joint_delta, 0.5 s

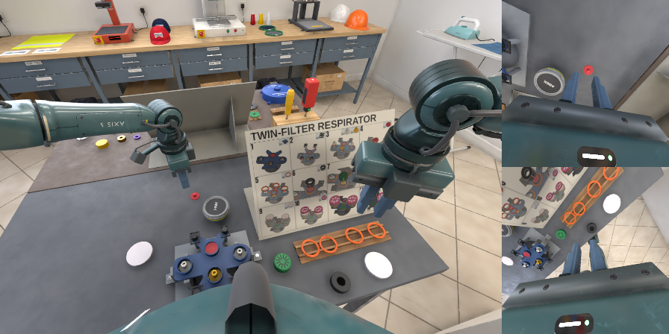R joints 108 60 -100 132 -80 88 -92, 333 -211 250, 0 1 -100, -29 -96 -1, 18. L joints 92 32 -112 80 -84 70 -20, 530 192 102, -1 0 -100, 91 42 -1, 25. Torso joints 499. Base. Head 0 45. Camera 111 0 570, 71 0 -70, 0 -100 0

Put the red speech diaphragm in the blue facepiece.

R579669535440556642340500 L449447492412496461474500 B500500500
